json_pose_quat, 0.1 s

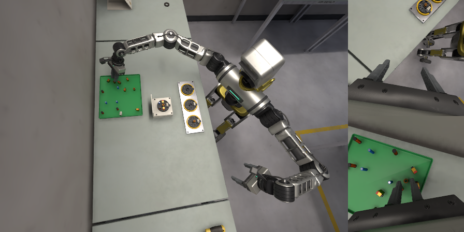R 559 -566 51, 42 1 -91, 1 -100 -1, 22. L 379 306 177, 0 -42 -91, -100 -1 0, 84. Base. Camera 700 60 953, -29 -21 -93, -77 63 10
{"right": {"position": [0.559, -0.566, 0.051], "rotation": [0.005, -0.976, -0.005, -0.217], "gripper": 0.022}, "left": {"position": [0.379, 0.306, 0.177], "rotation": [0.151, 0.692, -0.689, 0.152], "gripper": 0.084}, "base": [0.000, 0.000, 0.000]}

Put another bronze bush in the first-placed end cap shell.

{"right": {"position": [0.562, -0.565, 0.044]}}
